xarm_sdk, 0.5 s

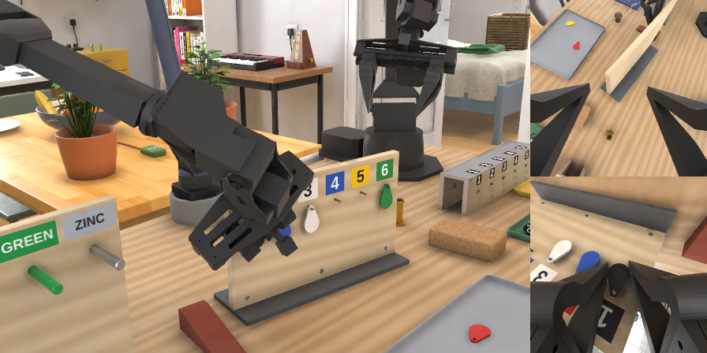R 329 -124 101, -55 45 -70, -10 -87 -48, 23. L 303 157 216, 26 -60 -76, -88 -47 7, 66. Camera 847 -529 402, -74 60 -32, 64 77 -3
right.set_servo_cartesian([328.5, -124.1, 101.1, -145.5, 31.4, 13.3])
right.set_gripper_position(293)
left.set_servo_cartesian([303.3, 156.7, 215.7, 174.8, -40.2, -58.5])
left.set_gripper_position(850)

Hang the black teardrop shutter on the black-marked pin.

right.set_servo_cartesian([326.7, -124.0, 100.9, -145.6, 31.2, 13.1])
right.set_gripper_position(164)
left.set_servo_cartesian([303.2, 156.8, 215.5, 174.7, -40.3, -58.4])
